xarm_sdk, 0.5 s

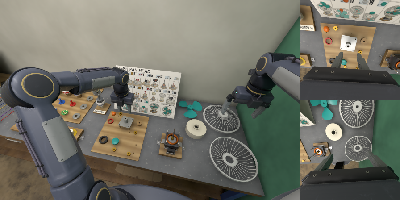R 465 -280 284, 0 0 -100, -1 -100 0, 110. L 488 246 148, -5 0 -100, -1 -100 0, 44. Base. Camera 52 16 711, 69 14 -71, 19 -98 0
right.set_servo_cartesian([465.1, -280.0, 283.8, 180.0, 0.0, -0.5])
right.set_gripper_position(850)
left.set_servo_cartesian([488.3, 245.7, 148.1, 180.0, 3.0, -0.8])
left.set_gripper_position(342)
base.move(0.0, 0.0, 0.0)

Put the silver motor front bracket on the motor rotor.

right.set_servo_cartesian([465.2, -279.9, 283.7, 180.0, -0.1, -0.5])
left.set_servo_cartesian([491.3, 255.6, 93.1, 179.8, -0.1, -0.8])
